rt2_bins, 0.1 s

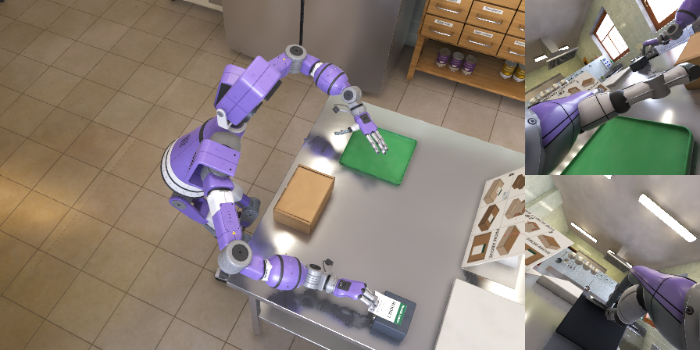R 667 -471 83, 80 -20 -57, 55 -14 82, 0, tips 15 40 123, 20 53 125, 4 53 125, -13 51 122. L 583 196 74, 23 -29 -93, -59 72 -37, 96, tips 122 -2 32, 29 -147 92, 1 -148 107, -16 -141 102. Base. Camera 475 -1145 1753, -14 55 -82, 98 21 -3

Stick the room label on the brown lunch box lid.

0 129 128 131 127 127 130 254 128 128 128 128 128 128 128 128 128 128 128 128 128 128 128 128 128 128 0 128 128 128 128 128 128 128 128 128 128 128 128 128 128 128
